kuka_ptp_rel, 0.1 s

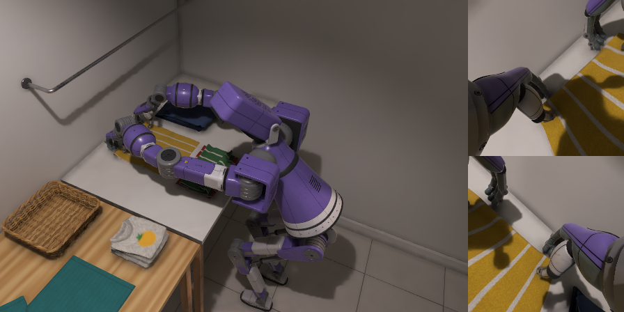R joints 124 10 -82 35 75 -59 14, 772 -89 842, -4 0 -100, 98 21 -3, 38, tips 15 20 124, 21 73 125, 4 73 126, -12 75 122. L joints 125 13 -84 38 76 -58 15, 770 103 842, -3 0 -100, -98 21 3, 38, tips 15 -20 124, 21 -73 125, 4 -73 126, -13 -74 122. Torso joints 267. Base. Camera -191 1063 2032, 27 -67 -69, -90 -42 5

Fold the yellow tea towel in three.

R: PTP_REL {A1 -0.21, A2 -0.03, A3 0.01, A4 -0.06, A5 -0.08, A6 0.19, A7 -0.02}
R: GRIP(37.9)
L: PTP_REL {A1 -0.11, A2 -0.03, A3 0.01, A4 -0.07, A5 -0.04, A6 0.10, A7 -0.03}
